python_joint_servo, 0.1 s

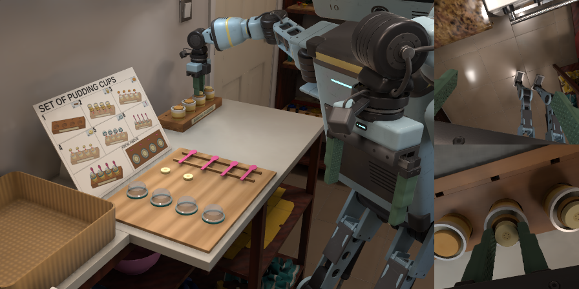R joints 88 112 -91 65 105 -75 10, 121 -818 955, -2 -1 -100, -86 -51 2, 27. L joints -16 140 40 80 129 -91 22, 507 362 1225, 0 0 -100, 0 -100 0, 110. Torso joints 464. Base. Camera 970 736 1560, -47 -77 -43, -86 51 2
right.servo_j([1.543, 1.955, -1.595, 1.138, 1.832, -1.312, 0.180])
right.gripper.move(0.027)
left.servo_j([-0.271, 2.437, 0.700, 1.392, 2.254, -1.593, 0.378])
left.gripper.move(0.110)
torso.move(0.464)
base.move(0.000, 0.000, 0.000)

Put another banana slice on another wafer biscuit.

right.servo_j([1.544, 1.953, -1.603, 1.136, 1.835, -1.306, 0.179])
right.gripper.move(0.026)
